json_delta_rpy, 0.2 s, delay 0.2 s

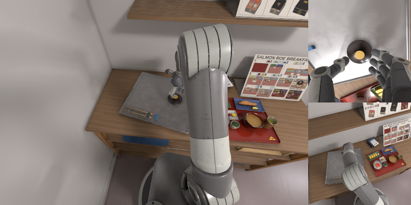R 592 125 89, 0 0 -100, 88 -48 0, 60, tips 0 -43 175, 30 41 178, 0 40 178, -30 41 178. Base. Camera 11 170 766, 56 11 -82, 19 -98 0

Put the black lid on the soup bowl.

{}
